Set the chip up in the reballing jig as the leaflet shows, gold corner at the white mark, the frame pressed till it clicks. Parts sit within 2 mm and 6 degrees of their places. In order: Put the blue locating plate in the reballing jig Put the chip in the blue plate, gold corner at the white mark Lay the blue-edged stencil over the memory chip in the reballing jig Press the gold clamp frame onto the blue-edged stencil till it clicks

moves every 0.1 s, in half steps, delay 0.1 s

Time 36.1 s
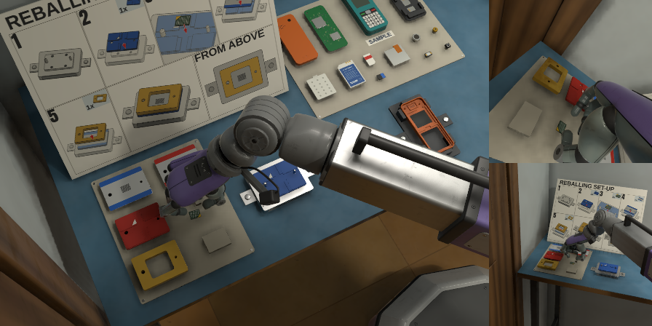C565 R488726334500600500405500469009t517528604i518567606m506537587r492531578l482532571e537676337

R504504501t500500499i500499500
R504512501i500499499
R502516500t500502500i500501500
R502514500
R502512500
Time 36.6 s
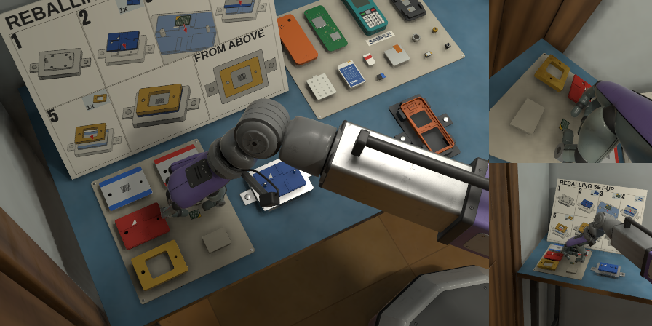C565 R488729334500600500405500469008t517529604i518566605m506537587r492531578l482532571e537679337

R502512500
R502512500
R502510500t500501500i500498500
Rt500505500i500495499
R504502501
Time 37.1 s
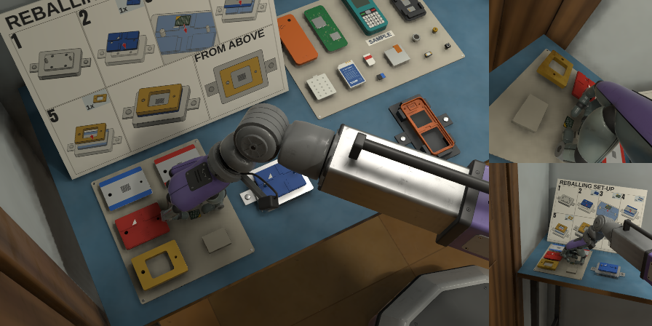C565 R488732334500600500405500469005t517531604i518564604m506537587r492531578l482532571e537681337

Ri500496500
Rt500502500i500496500
R502500500i500496500
Rt500499499i500499500m500499499r500500499l501500499
Rm500499497r500499497l501500498
Rt500502499i500498500m500498496r500499496l501500497
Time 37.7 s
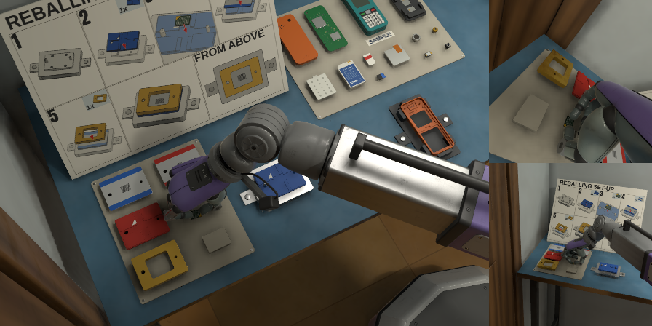C565 R488732334500600500405500469000t517533604i519560604m506537587r492531578l482532570e537681337

R502500500502512500500r500499496
R501500502502524500500m500499497r500499497l501500498
R501500502500538500500
R500500502500546500500i500498499r500500498
R500500500500552500500
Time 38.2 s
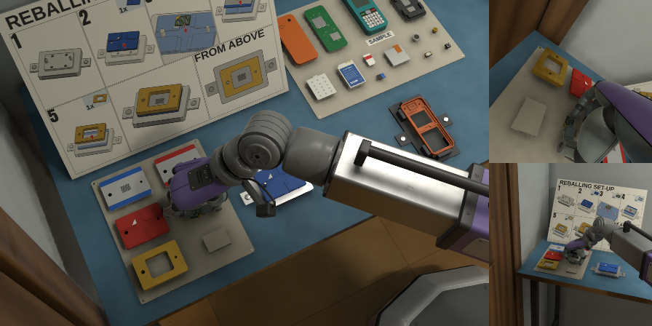C565 R488732334500600500401500487000t518534604i519560604m506535582r492530574l483532566e539681332

R500500500502554500500
R500500502502552500500
R500500502502552500500
R498500501500554500500
R498500500500554500500
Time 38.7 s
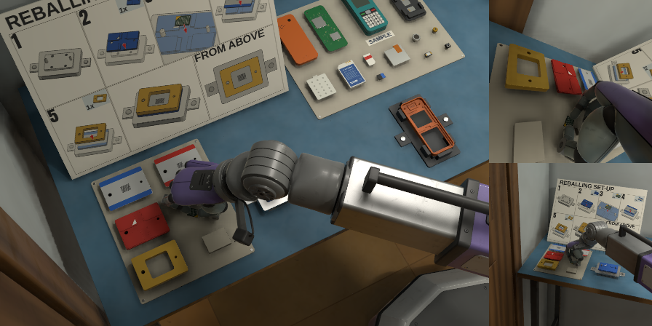C565 R488732335500600500405500532000t518534604i519560604m506535582r492530574l483532566e539681322

R498500500502554500500
R500500500502552500500
R500500500502552500500
R500500500500552500500
R498500500500552500500
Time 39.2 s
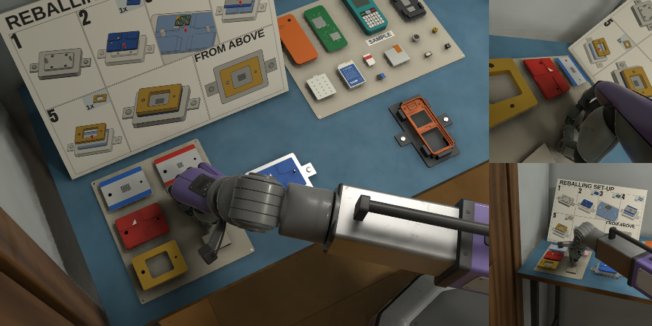C565 R488732335500600500426500567000t518534604i519560604m506535582r492530574l483532566e536681314

R498500501500552500500
R498500501502554499500
R498500500502554499500
R497500497500552498500
R498500493500550500500
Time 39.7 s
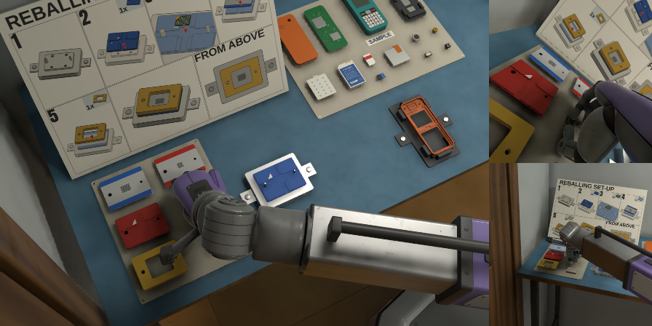C565 R487732335500600500467500594000t518534604i519560604m506535582r492530574l483532566e524681306

R498500493500544500500
R500500494500534500500
R501500496500520500500
hold
hold
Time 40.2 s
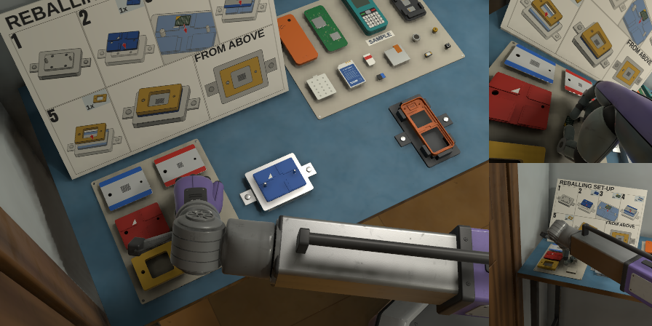C565 R486732334499600500495500600000t518534604i519560604m506535582r492530574l483532566e517681303

Ri500498500
Rt500500499i500499500
Rt500499500i500501500r500499500
Rr500499500
Rt500499500i500502500r500500499
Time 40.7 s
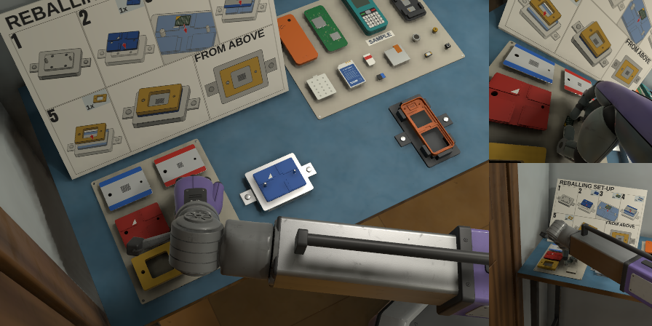C565 R486732334500600500495500600000t518533604i519561604m506535582r492530574l483532566e517681303

Rt500498501r500501500
Rt500497501i499503501
Rt500496501i499503502
R502498500i499503502
R502492500i499503501
R502484500i499504501
